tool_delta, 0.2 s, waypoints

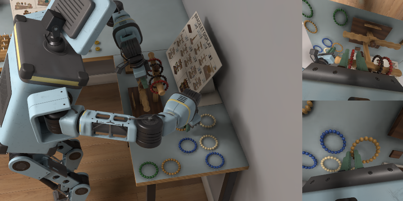R 177 1430 1142, -1 100 6, -62 -5 79, 11. L -11 1252 1245, 27 96 -1, -17 5 98, 22. Base. Camera 1481, 1 74 67, 100 -1 0

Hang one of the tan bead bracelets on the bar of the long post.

R524513465485493506495 L517489472516502500500 B500500500
